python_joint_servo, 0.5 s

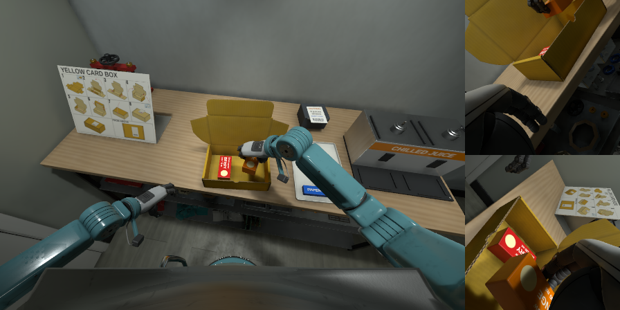R joints 31 22 -41 103 35 -66 -32, 485 -76 880, 32 -12 -94, 34 94 -1, 45, tips 16 17 125, 21 76 125, 4 76 125. L joints -11 51 -26 118 23 -32 15, 345 236 795, 12 -7 -99, -86 49 -14, 64, tips 15 -7 124, 21 -87 125, 4 -86 125. Torso joints 360. Base. Head 0 54. Camera 123 0 1406, 58 0 -81, 0 -100 0
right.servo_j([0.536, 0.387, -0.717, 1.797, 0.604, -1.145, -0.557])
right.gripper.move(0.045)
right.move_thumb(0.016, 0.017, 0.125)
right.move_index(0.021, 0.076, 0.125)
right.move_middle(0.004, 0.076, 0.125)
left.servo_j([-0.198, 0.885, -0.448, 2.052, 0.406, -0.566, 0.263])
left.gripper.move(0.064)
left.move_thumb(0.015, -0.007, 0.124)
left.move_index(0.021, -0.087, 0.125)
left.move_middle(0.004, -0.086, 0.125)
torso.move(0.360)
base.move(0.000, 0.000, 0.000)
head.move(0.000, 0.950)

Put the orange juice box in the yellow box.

right.servo_j([0.624, 0.271, -0.847, 1.437, 0.833, -0.950, -0.959])
right.gripper.move(0.030)
right.move_thumb(0.016, 0.027, 0.123)
right.move_index(0.021, 0.069, 0.124)
right.move_middle(0.004, 0.072, 0.124)
left.servo_j([-0.198, 0.886, -0.448, 2.051, 0.408, -0.563, 0.262])
